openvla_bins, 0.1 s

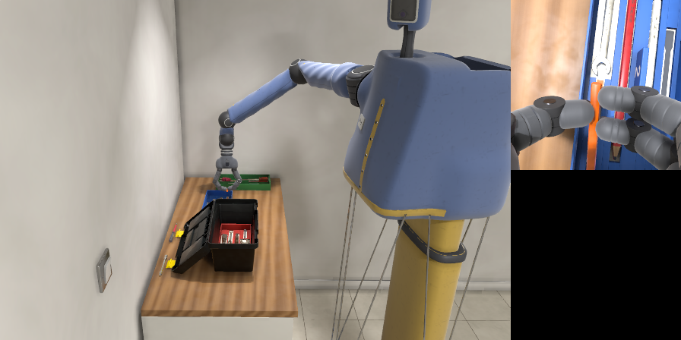R -143 104 2241, 1 100 5, -100 1 -4, 2, tips 0 -13 159, 15 11 160, -15 11 160. Base. Camera 1061, 1 -92 -39

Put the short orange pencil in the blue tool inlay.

127 128 128 127 130 128 0 128 128 128 128 128 128 128 128 128 128 128 128
